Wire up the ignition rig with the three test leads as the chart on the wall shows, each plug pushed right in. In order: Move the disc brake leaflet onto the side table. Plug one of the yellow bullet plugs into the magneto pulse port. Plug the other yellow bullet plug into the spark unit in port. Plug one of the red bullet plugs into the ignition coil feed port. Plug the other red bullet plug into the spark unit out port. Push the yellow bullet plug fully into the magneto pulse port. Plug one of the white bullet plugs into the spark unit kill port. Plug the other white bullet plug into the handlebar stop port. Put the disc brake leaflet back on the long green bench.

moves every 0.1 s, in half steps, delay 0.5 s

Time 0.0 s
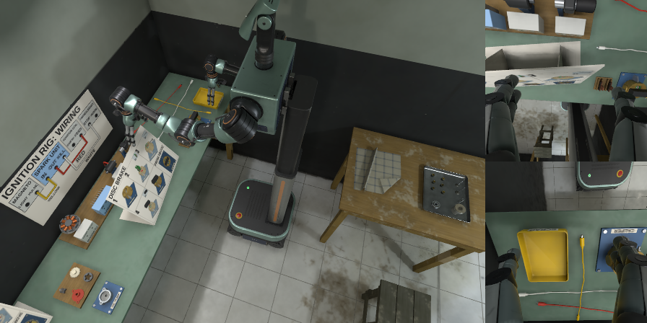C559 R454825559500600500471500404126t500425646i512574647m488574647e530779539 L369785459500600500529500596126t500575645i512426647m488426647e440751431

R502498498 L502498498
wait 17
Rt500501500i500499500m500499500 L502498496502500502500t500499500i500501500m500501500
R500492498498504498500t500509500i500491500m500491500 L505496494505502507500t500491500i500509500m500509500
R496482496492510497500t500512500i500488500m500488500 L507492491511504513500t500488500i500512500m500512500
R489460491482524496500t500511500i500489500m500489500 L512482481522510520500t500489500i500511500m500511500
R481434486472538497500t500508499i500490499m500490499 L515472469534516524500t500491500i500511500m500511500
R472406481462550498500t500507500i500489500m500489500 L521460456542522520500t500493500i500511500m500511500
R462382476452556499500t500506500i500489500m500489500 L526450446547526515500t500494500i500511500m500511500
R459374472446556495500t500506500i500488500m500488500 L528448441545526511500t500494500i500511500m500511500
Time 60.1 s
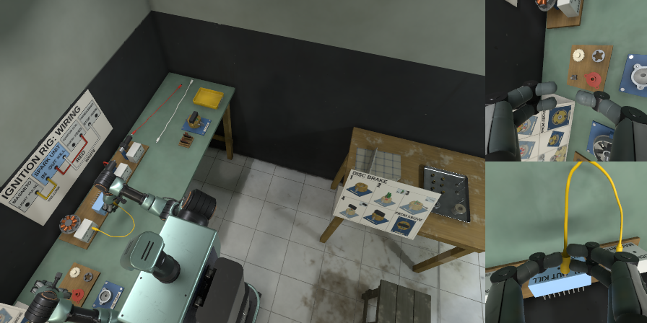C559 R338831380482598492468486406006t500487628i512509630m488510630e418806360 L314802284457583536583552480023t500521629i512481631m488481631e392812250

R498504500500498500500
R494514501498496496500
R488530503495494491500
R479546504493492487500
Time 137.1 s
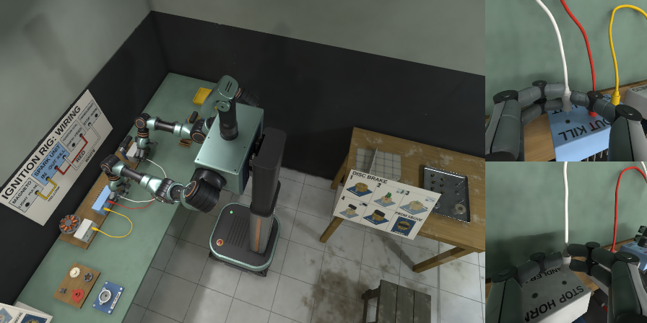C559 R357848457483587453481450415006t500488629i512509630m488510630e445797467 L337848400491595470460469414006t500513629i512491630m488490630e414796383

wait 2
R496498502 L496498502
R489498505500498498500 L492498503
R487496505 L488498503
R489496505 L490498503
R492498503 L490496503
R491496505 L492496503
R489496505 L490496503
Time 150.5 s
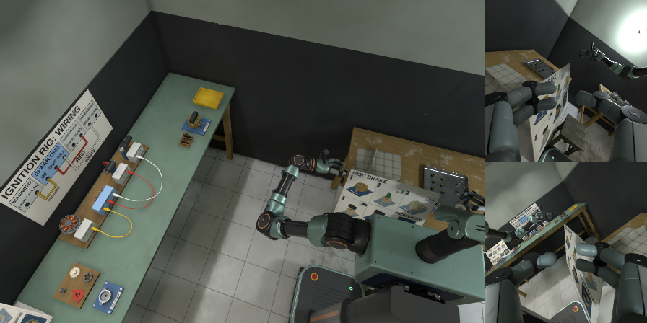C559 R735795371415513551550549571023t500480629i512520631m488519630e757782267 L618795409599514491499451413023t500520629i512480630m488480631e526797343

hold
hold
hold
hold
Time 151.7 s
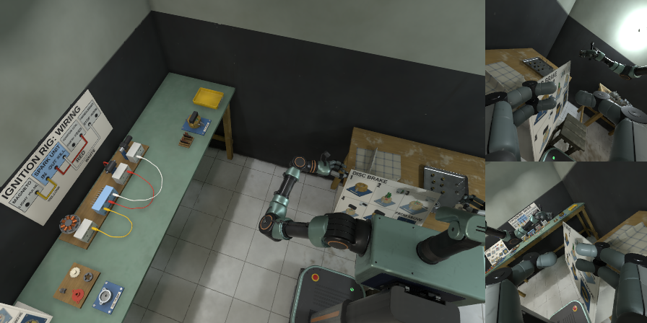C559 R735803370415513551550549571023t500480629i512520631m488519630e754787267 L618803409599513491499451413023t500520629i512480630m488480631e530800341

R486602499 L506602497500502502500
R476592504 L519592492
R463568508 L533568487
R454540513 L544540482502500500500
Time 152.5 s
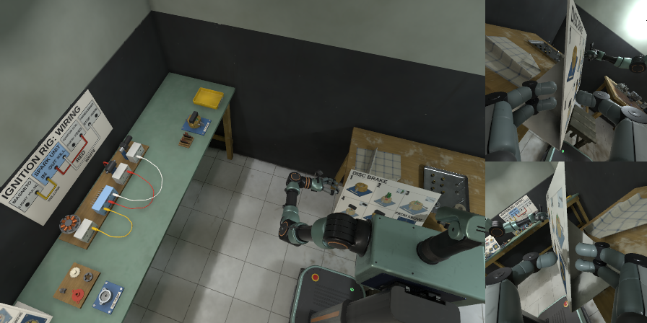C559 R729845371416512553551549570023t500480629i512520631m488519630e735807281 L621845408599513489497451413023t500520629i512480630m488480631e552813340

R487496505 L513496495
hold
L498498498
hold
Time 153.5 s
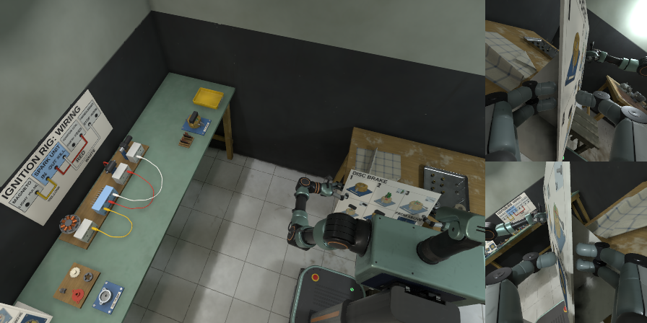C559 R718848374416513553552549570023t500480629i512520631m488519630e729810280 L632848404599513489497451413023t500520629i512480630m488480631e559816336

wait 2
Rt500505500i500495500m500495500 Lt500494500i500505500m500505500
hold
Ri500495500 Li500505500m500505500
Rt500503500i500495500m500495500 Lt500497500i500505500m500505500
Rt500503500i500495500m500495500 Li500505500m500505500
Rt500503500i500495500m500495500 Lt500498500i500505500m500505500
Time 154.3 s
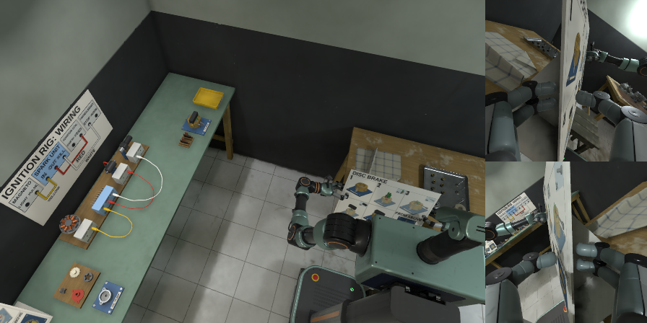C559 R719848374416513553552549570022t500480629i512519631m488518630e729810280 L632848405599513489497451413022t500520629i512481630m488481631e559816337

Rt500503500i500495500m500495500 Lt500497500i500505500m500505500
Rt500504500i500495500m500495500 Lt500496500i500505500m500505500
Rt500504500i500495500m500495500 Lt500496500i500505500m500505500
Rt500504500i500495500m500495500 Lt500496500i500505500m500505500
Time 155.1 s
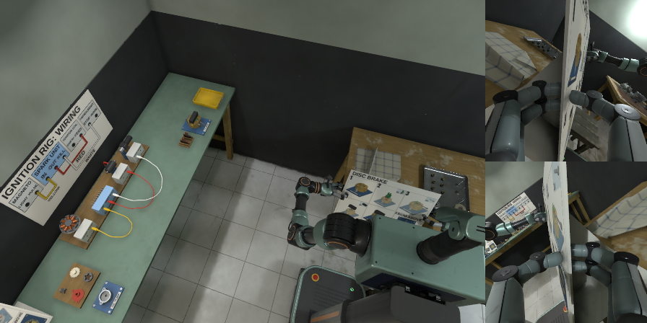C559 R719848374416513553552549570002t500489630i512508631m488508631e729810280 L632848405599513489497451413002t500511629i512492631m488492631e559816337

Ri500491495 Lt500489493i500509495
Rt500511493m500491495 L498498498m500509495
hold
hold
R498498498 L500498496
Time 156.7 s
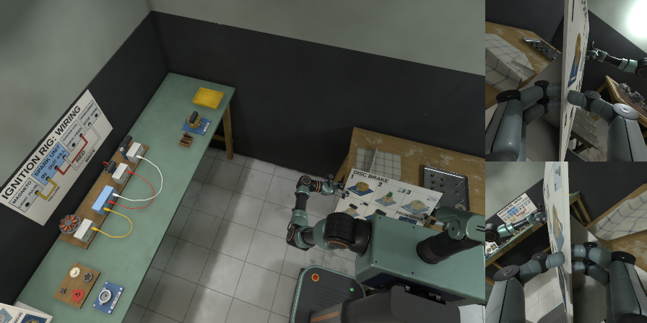C559 R719842374416513553551549570000t500490629i512507630m488507630e731809277 L632841404598513489497451413000t500510629i512493630m488493630e557815335

R496384498 L500382498
R496390498 L500390500
R498406500 L500408498
R498430500 L500430498
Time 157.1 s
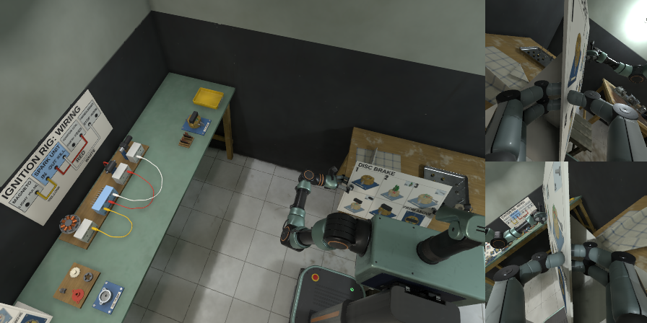C559 R719820374416513553552549570000t500490629i512507630m488507630e740802269 L632820404598514489497451413000t500510629i512493630m488493631e549813335

R498460498 L500458498
R496484498
L500496498
hold
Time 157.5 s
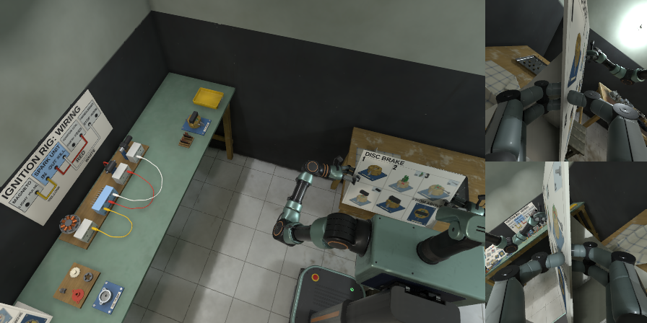C559 R718796374416514553552549570000t500490629i512507630m488507630e751790265 L632796404598514489497451413000t500510629i512493630m488493630e542808341

R498500500
B501502503
B504508511
B508517522
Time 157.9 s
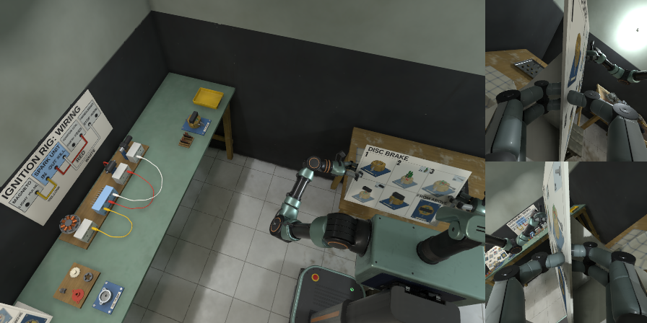C559 R718793374416513553552549570000t500490629i512507630m488507630e754786265 L632792404598513489497451413000t500510629i512493630m488493630e540806342

B512526534
B515535546
B518543557
R492498499 B521551566
B523556573
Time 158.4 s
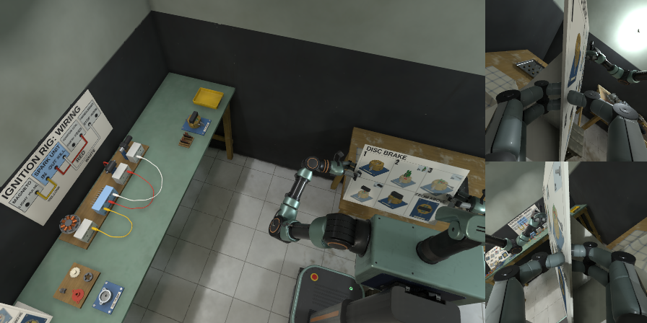C559 R714793379414512550549549572000t500490629i512507630m488507630e752786271 L627792406599514492499451413000t500510629i512493630m488493630e536806342

B524559578
B524561580
B524562581
B523561579
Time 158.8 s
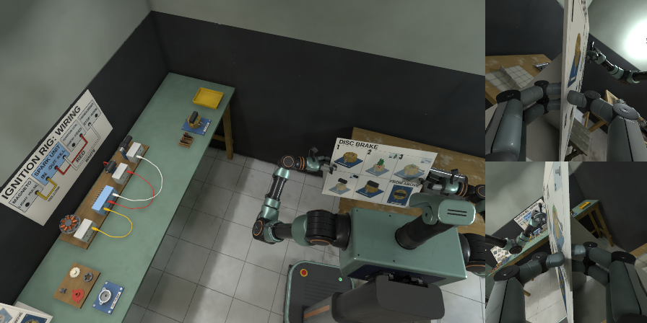C559 R683793403408513536538549578000t500490629i512507630m488507630e738786302 L593793417599513507513451414000t500510629i512493630m488493630e513806339

B523560580
B522555572
B521550566
B518543557
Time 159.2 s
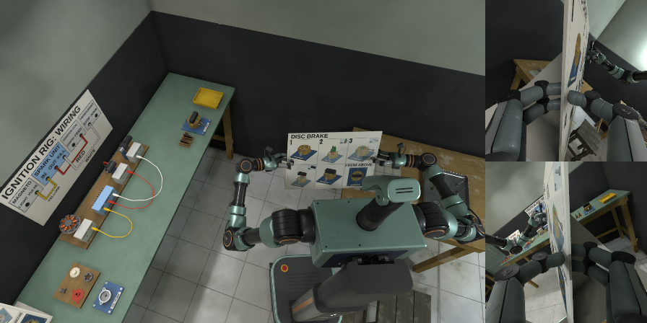C559 R633793429402513515519549585000t500490629i512507630m488507630e710786342 L542793422595513529532451419000t500510629i512493630m488493630e482806327

B515536549
B512528538
B509519527
B505509513
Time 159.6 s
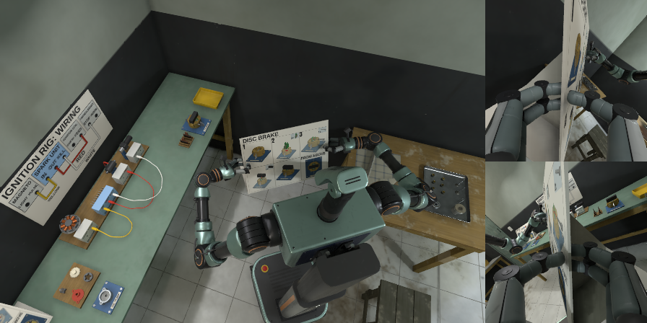C559 R575793442401513491499549587000t500490629i512507630m488507630e675786374 L488793414585513551550451429000t500510629i512493630m488493630e456806310

Rt500510495m500490494 B503503507
B505499511
B511497523
B517496535
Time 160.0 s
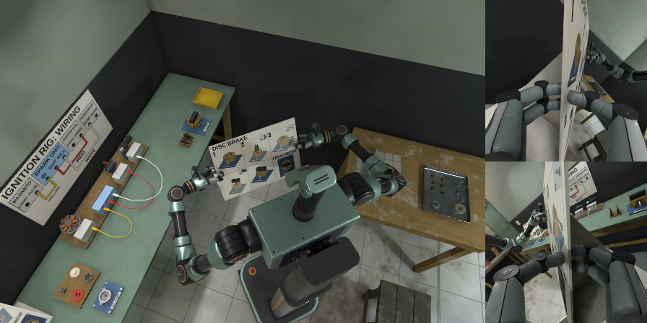C559 R552792443403513481490549587000t500490629i512507630m488507630e654786388 L468793406580513559557451434000t500510629i512493630m488493630e444806298

B523496546
B528496555
B532496565
Lt500490494m500510494 B535496571
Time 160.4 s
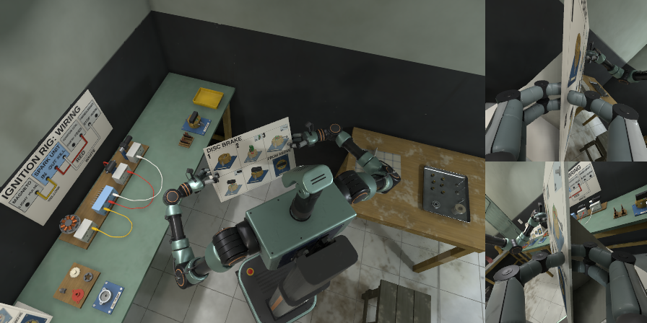C559 R546792446404513476485549586000t500490629i512507630m488507630e650786394 L464792405577513563560451437000t500510629i512493630m488493630e444806297

B537495576
B538495579
B539495581
B539495580
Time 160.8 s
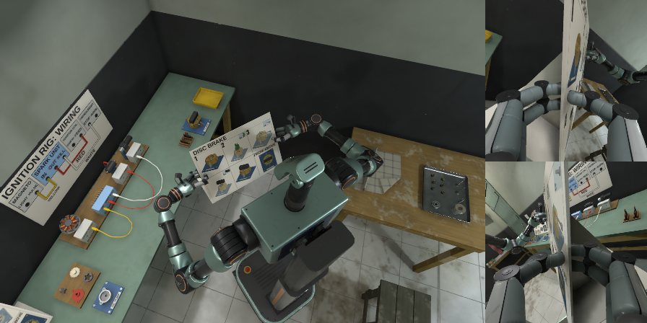C559 R523793455408513463473549583000t500490629i512507630m488507630e633786419 L448793402567513573569451446000t500510629i512493630m488493630e444806291

B539495579
B536496574
B533496569
B529496560
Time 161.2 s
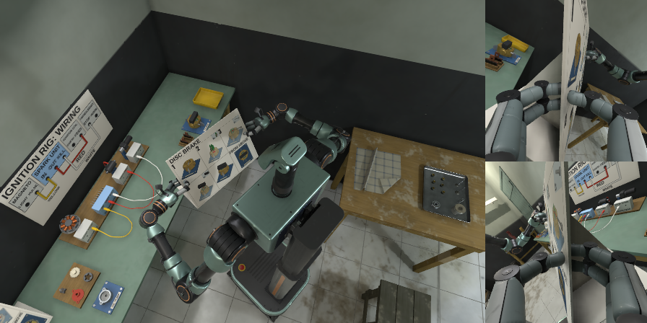C559 R482793461421513441453549573000t500490629i512507630m488507630e602786450 L423792391546513588580451465000t500510629i512493630m488493630e447806283

B525496553
B520497542
B515497531
B509498520
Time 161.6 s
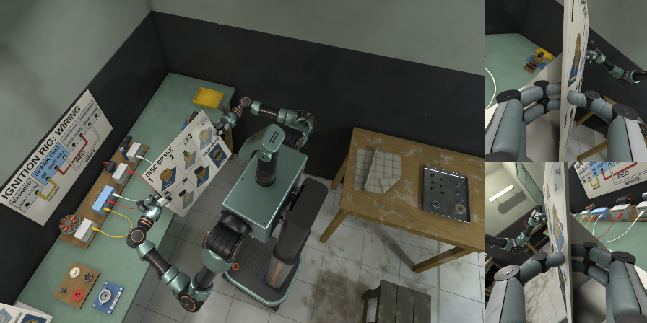C559 R448793457435513425439549562000t500490629i512507630m488507630e566786473 L405793377527513595585451483000t500510629i512493630m488493630e451806276

hold
hold
hold
hold
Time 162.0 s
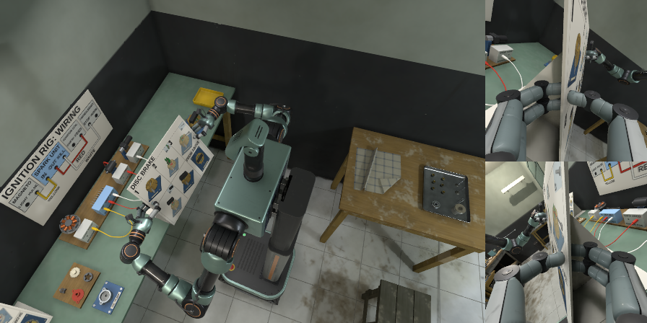C559 R431793453443513419432549555000t500490629i512507630m488507630e543786483 L397793368516513598587451492000t500510629i512493630m488493630e455806273

hold
R500500500500500500500 L498500500500500500500
R502504498 L502504498
R502516498e498518500 L504516498e500518502
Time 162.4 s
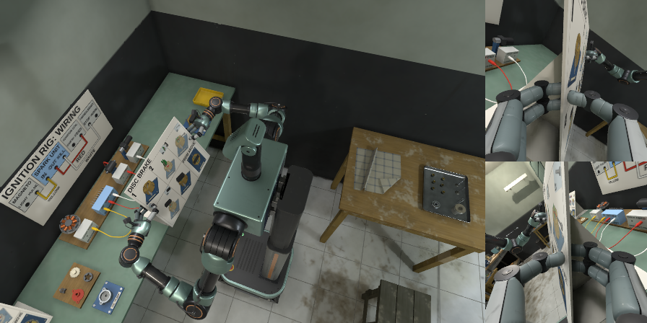C559 R430792452444513418432549554000t500490629i512507630m488507630e541786484 L397792366515513598587451493000t500510629i512493630m488493630e455806272

R502532498e500536500 L504532498e500536502
R502546498e498548498 L502546500e500548504
R500554498e499554494 L500554500e503548506
R500550498e499550494 L500552500e504546504
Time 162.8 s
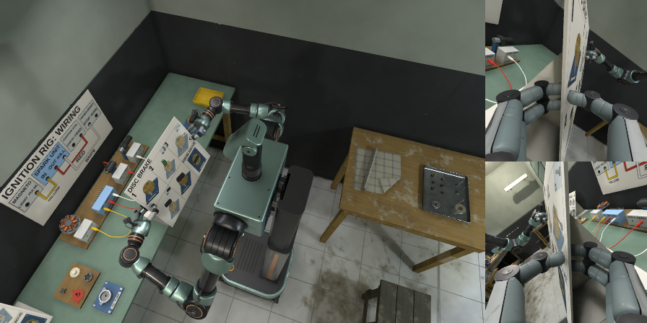C559 R430793452445513418431549554000t500490629i512507631m488507630e541786484 L397793367515513598587451493000t500510629i512493630m488493630e455806272

R502540498e500544500 L502542498e500542502
R502538498e500540502 L504538498e500542500
R502540498e500544500 L502540498e500544500
R502536498e500540502 L502536498e498542500
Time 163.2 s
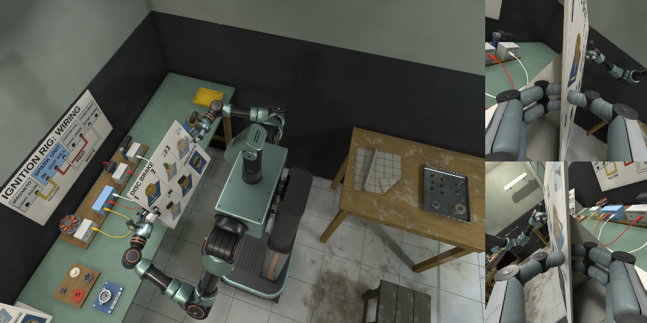C559 R430802452445513418431549554000t500490629i512507631m488507630e540795483 L397802367515513598587451493000t500510629i512493630m488493630e456815273

R502526498e501532508 L502526500e494538497
hold
hold
L502496498
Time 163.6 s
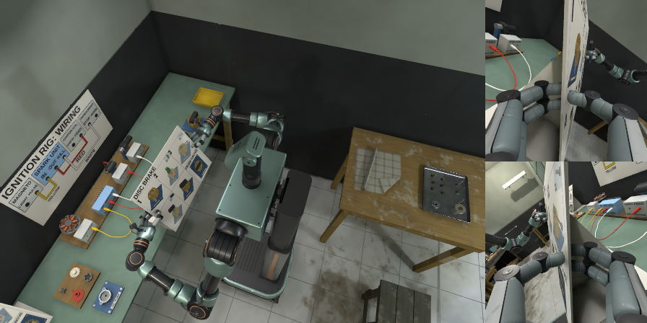C559 R430811452445513418431549554000t500490629i512507631m488507630e540805483 L397811366515513598587451493000t500510629i512493630m488493630e456824273

hold
hold
R497506494500500498500 L505506490498496500500
R493512489500498498500 L510514485498492498500
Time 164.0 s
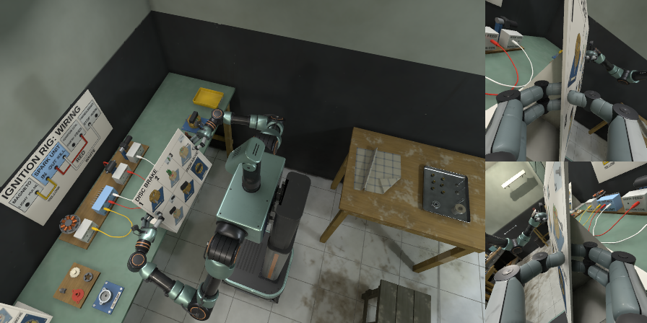C559 R430815452445513418431549554000t500490629i512507631m488507630e541808484 L397815367515513598587451493000t500510629i512493630m488493630e455829272

R489522487500496498500 L512524481498492498500
R489526489502496496500 L508528483500492498500
R482524496502496498500 L497524494
R475516506 L483518504500496500500
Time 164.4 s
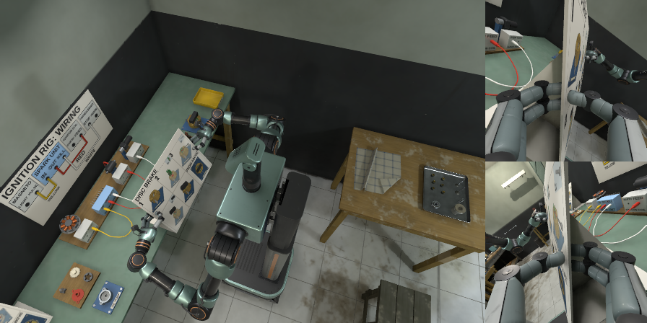C559 R430815452445513418432550553000t500490630i512507631m488507630e540809483 L397815366515513598587451494000t500510629i512493630m488493630e456828271

R465508513500498500500 L475508512498496500500
R456502516 L469502513498496500500
R452498515502498500500 L467498513500496500500
R452498515502498500500 L465498513500494500500
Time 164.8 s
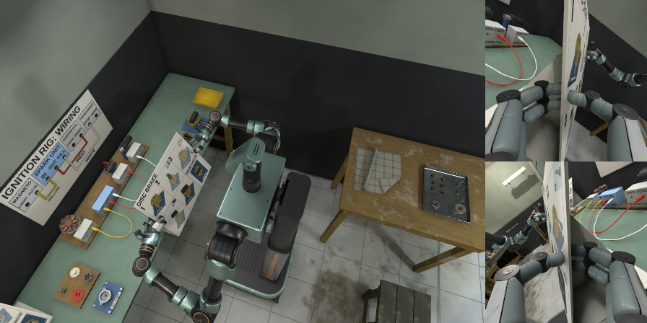C559 R427821450448514416431550551000t500490629i512507631m488507631e534818477 L398821363510513599586449498000t500510629i512493630m488493630e460827267

R452498515502496500500 L467498513
R452498515 L465498513498494500500
R452498515500498500500 L465498513
R452498517500498498500 L464498515500494502500
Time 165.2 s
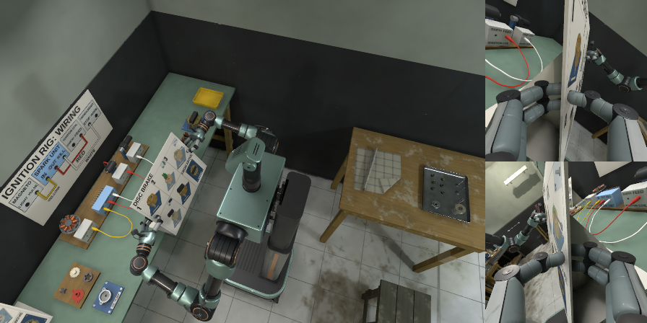C559 R418822453450513415429551550000t500490630i512507631m488507631e521823473 L391822366508513599586449500000t500510629i512493630m488493630e457830274

R452498517502498498500 L466498515
R452498515502498500500 L465498513500494500500
R454498515502498500500 L465498513
R454498515502498500500 L465498513498496500500
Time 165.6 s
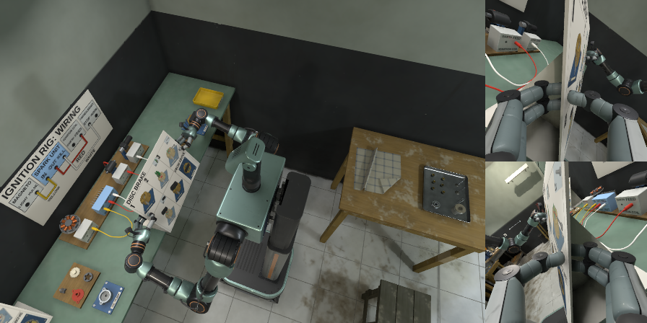C559 R408822457452513413428550547000t500490630i512507631m488507631e506823470 L383822368505514599586449503000t500510629i512493630m488493630e452831280

R458498514502498502500 L469498511500496502500
R465500511 L473498509500496504500
R477500506502500502500 L481500504500496504500
R488498503502502502500 L490498501
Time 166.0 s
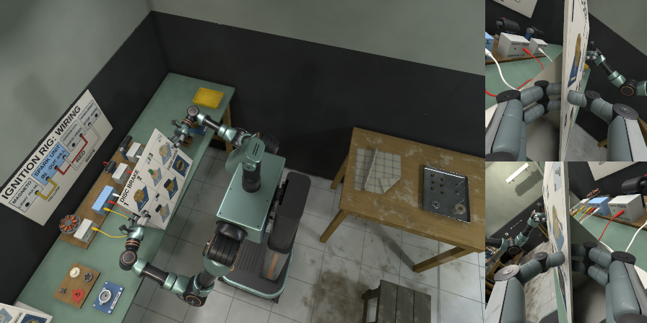C559 R397822461455514412427551545000t500490630i512507631m488507631e492819469 L375822372502513599586449505000t500510629i512493630m488493630e447831286

hold
L500498500
R502498500t500510494i500490494 L502498500
hold
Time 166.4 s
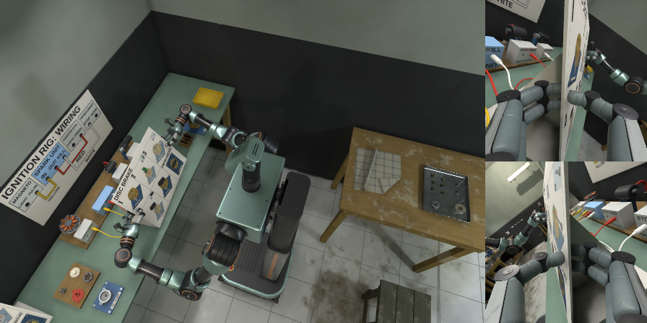C559 R390822463456513411425549544000t500490630i512507631m488507631e482813469 L369822373500513599587451506000t500510629i512493630m488493630e444831291

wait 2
Rt500505497i500495497m500495497 L502498498500500502500t500495497i500505497m500505497
R502498500t500500499i500499500m500499500 Lt500500499i500501500m500501500
R504498502500500502500t500498500i500501500m500501500 L500498496t500502500i500499500m500499500
R503496506t500497500i500503500m500503500 L499496492500500500500t500503500i500497500m500497500
R507496513t500496500i500504500m500504500 L498496484t500504500i500496500m500496500
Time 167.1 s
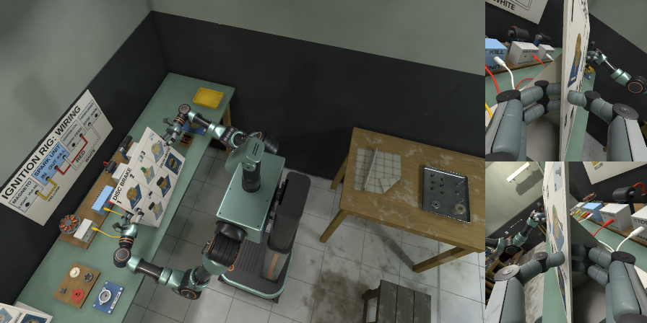C559 R390822463456513411425549545000t500490630i512507631m488507631e481813469 L369822374500513599587451507000t500510629i512493630m488493630e443831291

R510496521502498500500t500492500i500509500m500509500 L496496476t500508500i500491500m500491500
R517496534t500492500i500511500m500510500 L498496460t500508500i500490500m500490500
R524490545500500500500 L501492448
R544480541m500505500 L522482442m500495500
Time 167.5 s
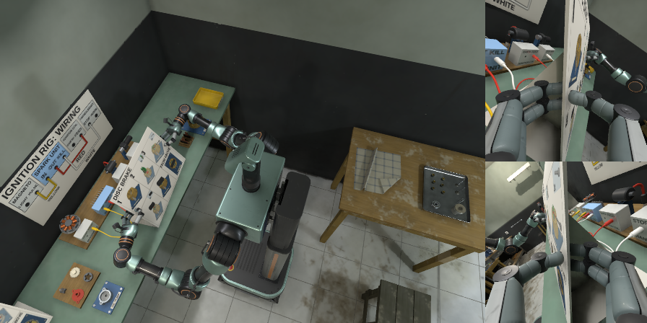C559 R390822464455513411425548545004t500487630i512508631m488508631e481812469 L369822373500513599587451506004t500512629i512492630m488492631e443830291

R566468525 L548468447
R589456511 L573454449i500499500
R600448500 L587448454502500502500
R591450495 L584452464
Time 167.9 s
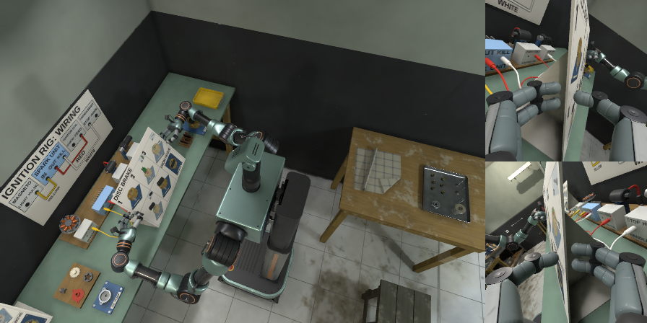C559 R393821472456513411425549545022t500480630i512519631m488518631e480808472 L368821364500513599587451506021t500520629i512482631m488482631e443828284

R571460495t500501500 L567462471
R559468498 L555468473
R549474497 L544474480
R541478496 L538478484
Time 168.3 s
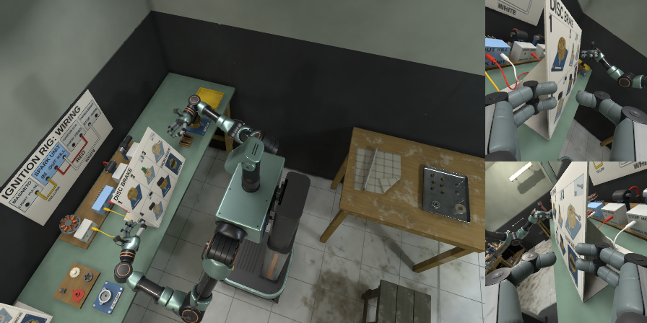C559 R409814474456514411425548545024t500479630i512520631m488519631e498813478 L381813355500514599587452507023t500521629i512481631m488481631e451819262

R530484497 L527482489
R518490498 L515490493
hold
hold
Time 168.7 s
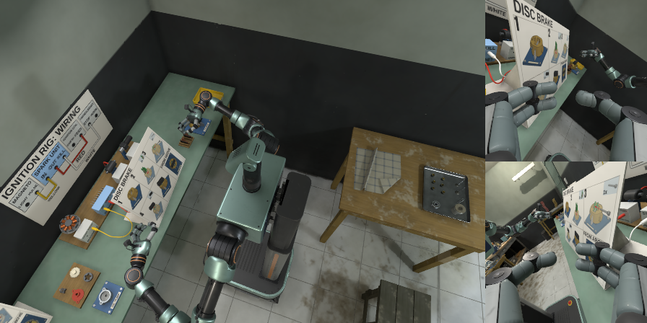C559 R423806473456514411425548545023t500480630i512520631m488519631e515811484 L394806349500513599587452507024t500521629i512481631m488481631e455796241

hold
hold
hold
L506498499
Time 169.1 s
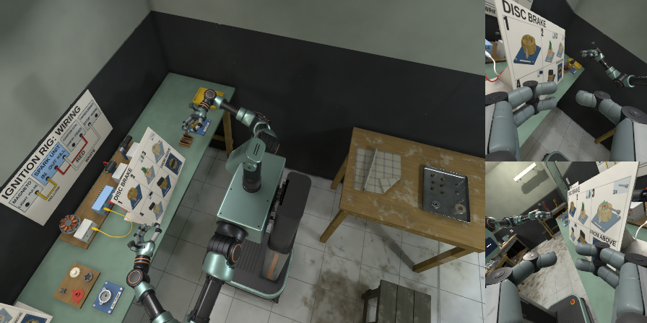C559 R426805473456513411425548545023t500480630i512520631m488519631e520809486 L396805348500513599587452506024t500521629i512481631m488481631e452779236

L506498499500502500500
hold
L504496496
R502498500
L504498498
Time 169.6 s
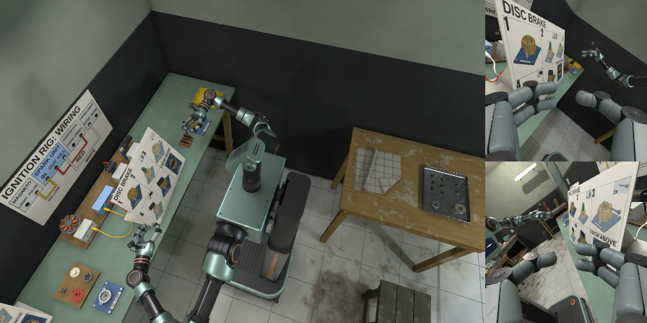C559 R426805473456513411425548544023t500480630i512520631m488519631e520809486 L396805348500513599587452506024t500521629i512481631m488481631e452779236

hold
hold
hold
hold
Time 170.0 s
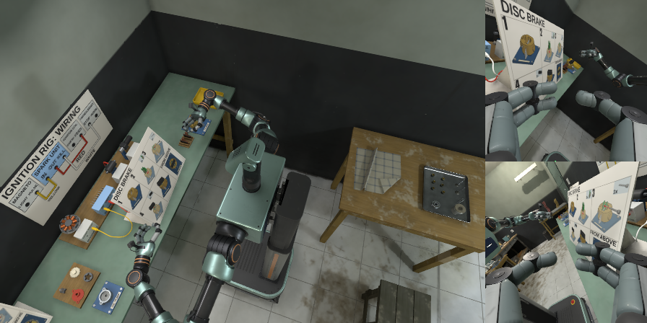C559 R426805473456513411425548544023t500480630i512520631m488519631e520809486 L397805348501513599587452506024t500521629i512481631m488481631e451778236

hold
hold
hold
hold
